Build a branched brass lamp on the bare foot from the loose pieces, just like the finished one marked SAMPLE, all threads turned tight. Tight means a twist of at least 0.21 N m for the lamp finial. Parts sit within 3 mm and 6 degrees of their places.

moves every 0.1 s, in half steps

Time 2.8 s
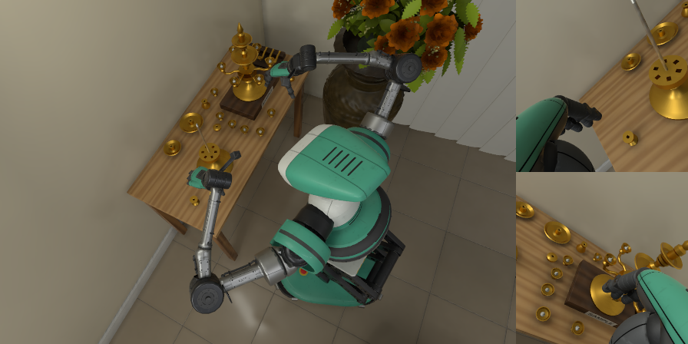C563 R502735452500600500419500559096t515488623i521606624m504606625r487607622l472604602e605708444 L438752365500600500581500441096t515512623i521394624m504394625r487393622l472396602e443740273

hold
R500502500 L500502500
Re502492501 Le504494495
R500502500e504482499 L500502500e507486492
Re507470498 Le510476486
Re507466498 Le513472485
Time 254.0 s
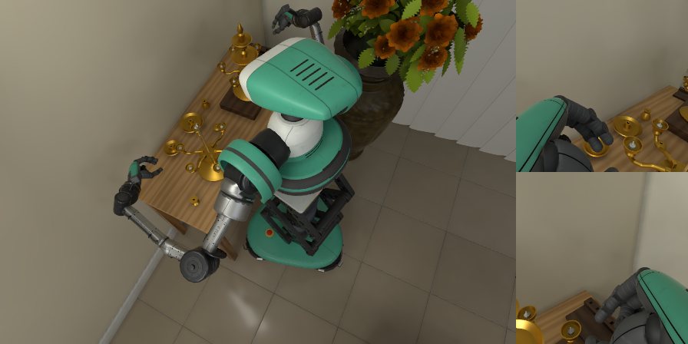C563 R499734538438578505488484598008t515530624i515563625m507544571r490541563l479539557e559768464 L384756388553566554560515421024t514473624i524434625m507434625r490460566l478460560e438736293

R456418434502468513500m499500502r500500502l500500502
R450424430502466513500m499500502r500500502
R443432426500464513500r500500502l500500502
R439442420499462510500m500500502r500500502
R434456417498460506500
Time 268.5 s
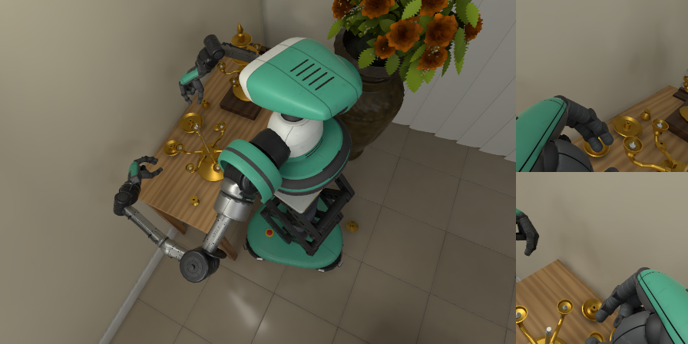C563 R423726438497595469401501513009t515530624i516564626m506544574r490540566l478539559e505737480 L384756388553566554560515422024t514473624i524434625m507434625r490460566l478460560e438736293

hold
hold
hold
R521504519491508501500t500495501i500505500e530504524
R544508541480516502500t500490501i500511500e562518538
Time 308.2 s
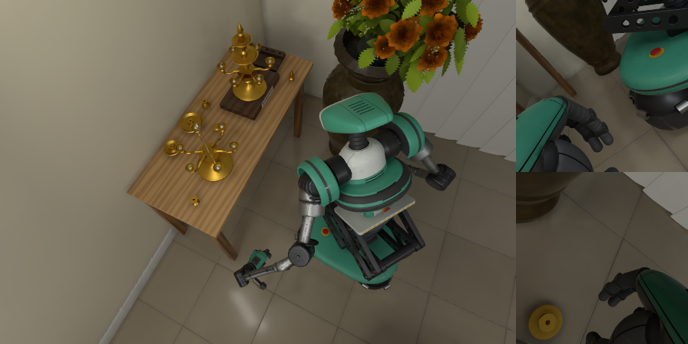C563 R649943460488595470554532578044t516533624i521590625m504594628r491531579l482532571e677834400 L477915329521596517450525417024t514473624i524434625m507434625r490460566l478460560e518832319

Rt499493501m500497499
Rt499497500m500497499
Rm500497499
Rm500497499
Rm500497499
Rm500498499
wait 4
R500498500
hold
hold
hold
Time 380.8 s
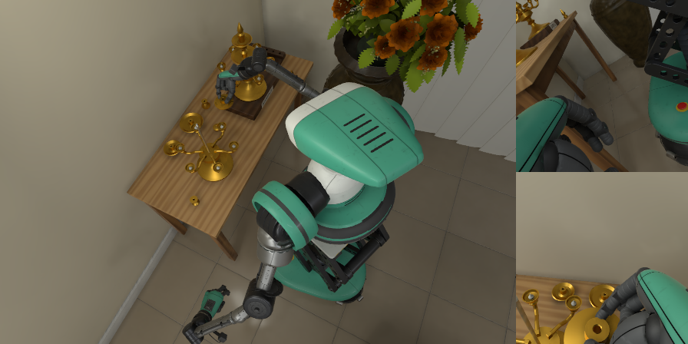C563 R447733447467586461424500565012t516527624i515564626m507545563r490543556l478542551e548745443 L437849278516596521470525408024t514473624i524434625m507434625r490460566l478460560e481764271

R450464466500494500500t502509498i502490497e473442519
R451476468499496502500t501508498e474452511
R456484472499496502500i501491498e479460506
R462492476m500500501e482466503
R469496478t502510498i501491498e482478497
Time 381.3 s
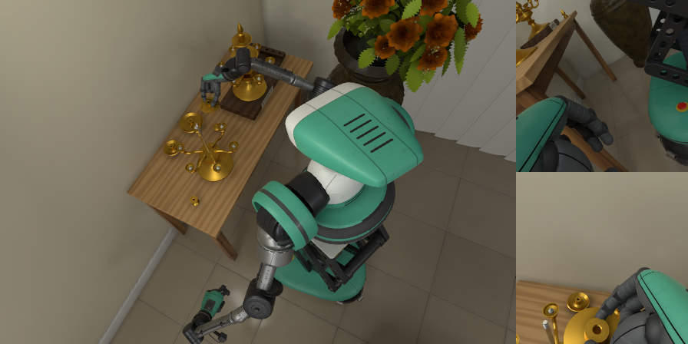C563 R435728439468586460421500562013t515527624i515564626m507545563r490543556l478542551e542733446 L437849278516596521470525408024t514473624i524434625m507434625r490460566l478460560e481764271

R476500482t502509498e483490493
R486498490t502508499i501491498e491496495
Rt502506499i501492498m500500501r500499501l501500501
Ri501493498m500500502r500499502l501499502
Rt502505499i501494498m500500503r500499503
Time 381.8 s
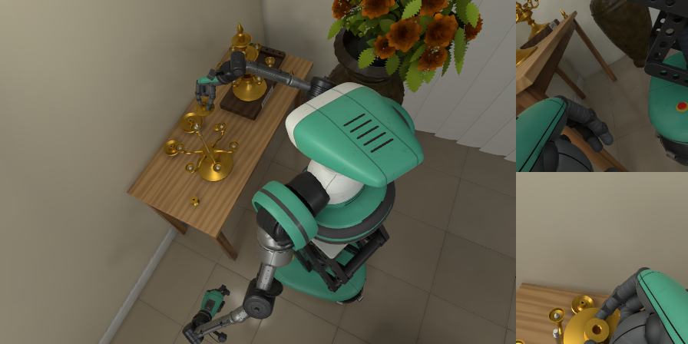C563 R432728436468586460422500562013t516526625i515564626m507545564r490543557l478542551e540732445 L437849278516596521470525408024t514473624i524434625m507434625r490460566l478460560e481763271

Rt501504499i501496499m500499503r500499503l500499503
Rt500503499m500499504r500499503
R502500501t498503499l500499502
R502504501t498500500i499503500m500498505r500497504l501498504
Rr500498504
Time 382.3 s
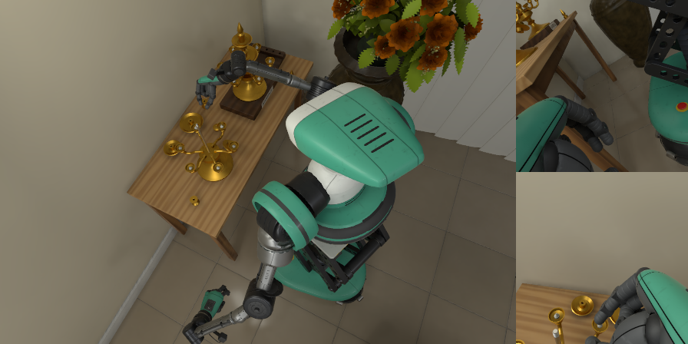C563 R432728437468586460422500562006t515530624i516561625m507543569r490541561l478539556e540732445 L437849278516596521470525408024t514473624i524434625m507434625r490460566l478460560e481763271

Rm500499503
Rm500501502l500500502
Rr500501501
Rr500501501l500501501
Rm499501501r500501501
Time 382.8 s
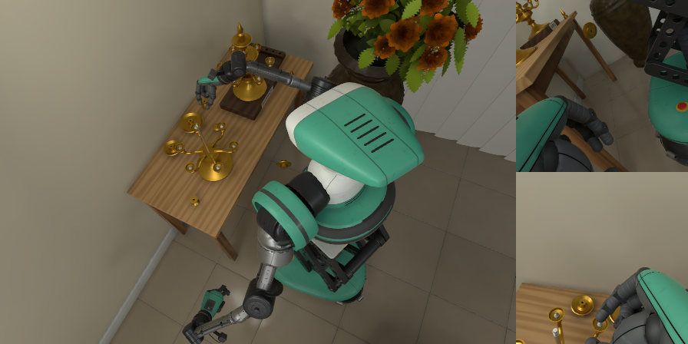C563 R432728437468586460422500562008t515530624i515564625m507543573r490540565l478539559e540732445 L437849278516596521470525408024t514473624i524434625m507434625r490460566l478460560e481763271

hold
hold
hold
hold
hold
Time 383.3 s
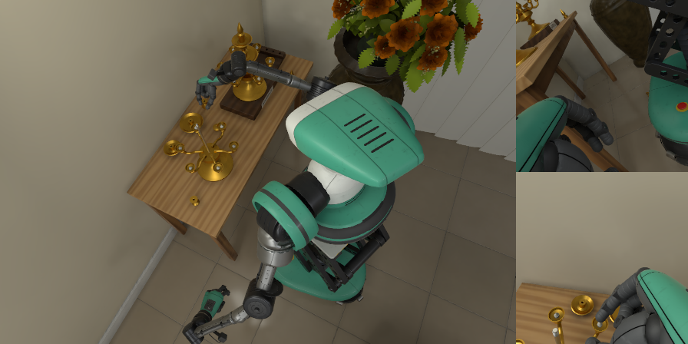C563 R432728437468586460422500562009t515530624i515564625m506543574r490540566l478539560e540732445 L437849278516596521470525408024t514473624i524434625m507434625r490460566l478460560e481763271

hold
hold
hold
hold
hold
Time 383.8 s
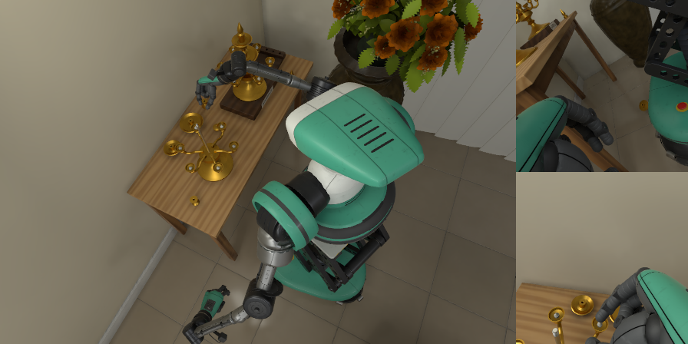C563 R432728437468586460422500562009t515530624i515564625m506543574r490540566l478539560e540732445 L437849278516596521470525408024t514473624i524434625m507434625r490460566l478460560e481763271

hold
hold
hold
hold
hold
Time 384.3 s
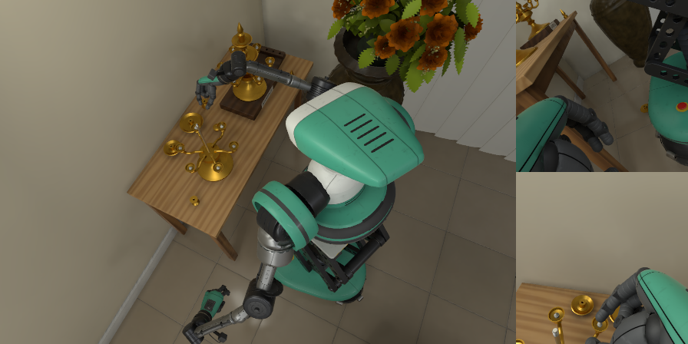C563 R432728437468586460422500562009t515530624i515564625m506543574r490540566l478539560e540732445 L437849278516596521470525408024t514473624i524434625m507434625r490460566l478460560e481763271

hold
Rt500496502i500506502m500500505
Rt500483503i501517503m499502520
Rt500471502i503526502m499522542
Rt501467498i506532498m498555545
Rt500473496i505522498m501554531
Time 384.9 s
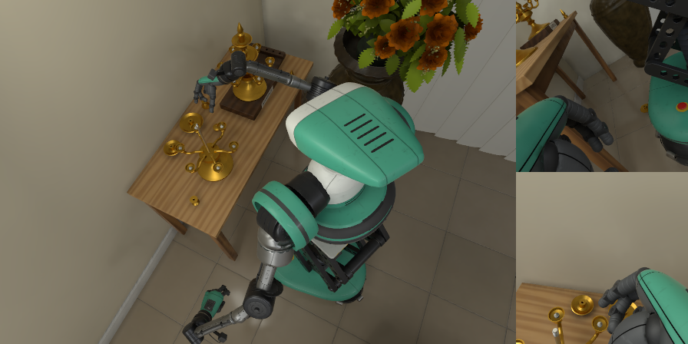C563 R432728437468586460422500562044t515509627i517585628m505552606r490540566l478539560e540732445 L437849278516596521470525408024t514473624i524434625m507434625r490460566l478460560e481763271

Ri506516497m501538510
Rm502519500
hold
hold
R524508505496494505500t500502501i500498501m500497500e531512516
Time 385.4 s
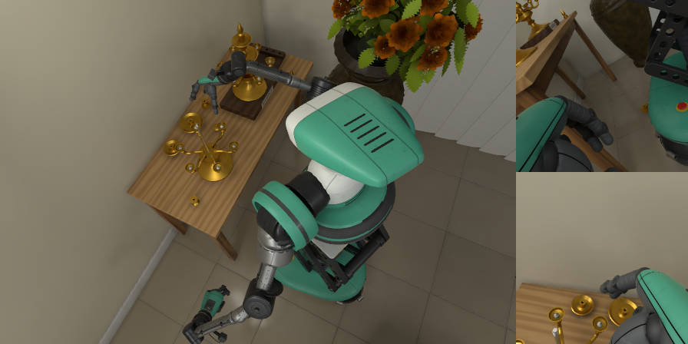C563 R432728437468586460422500562096t515488623i524604625m506606625r490540566l478539560e540732445 L437849278516596521470525408024t514473624i524434625m507434625r490460566l478460560e481763271

R549522511493486510500t500508501i500492500m500490500
R568544517490484512500t500511501i500489500m500488500
R573560514490486512500t500513501i500490500m500488500
R574578510493490510500i500490500m500488500
R574588506495494511500t500505499i500488500m500488500
